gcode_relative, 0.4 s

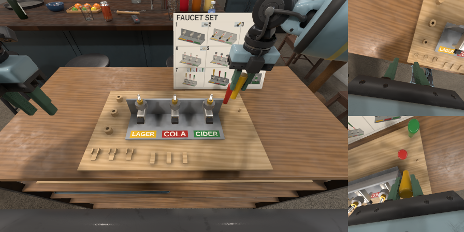R 544 -209 148, 0 0 -100, -9 -100 0, 25. L 404 316 191, 0 0 -100, 0 -100 0, 40. Base. Head 0 51. Camera 185 0 436, 63 0 -78, 0 -100 0

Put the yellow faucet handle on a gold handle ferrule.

T1 G91 G1 X-7.3 Y47.3 Z30.9 A-0.2 B0.0 C8.8 S0.2
